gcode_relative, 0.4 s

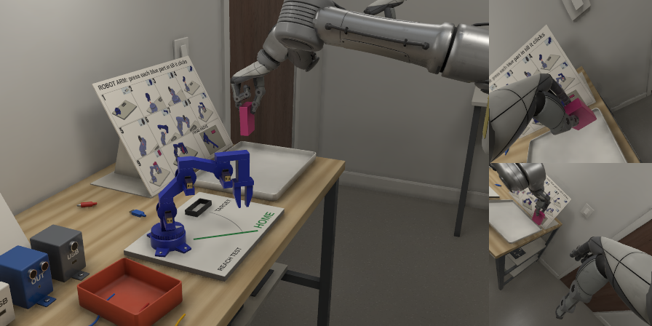R 498 -362 301, 0 0 -100, 96 29 0, 104, tips 9 -10 133, 25 112 135, 6 113 135, -11 113 131. L 758 -22 137, 0 0 -100, -98 -17 0, 7, tips 16 -35 133, 17 -68 135, 7 -48 68, -11 -47 60. Camera 52 1268 545, 45 -81 -36, -87 -48 0

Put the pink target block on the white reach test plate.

T1 G91 G1 X0.2 Y0.3 Z0.0
T2 G91 G1 X-15.5 Y66.2 Z1.2 A-0.3 B0.9 C-1.0 S0.0
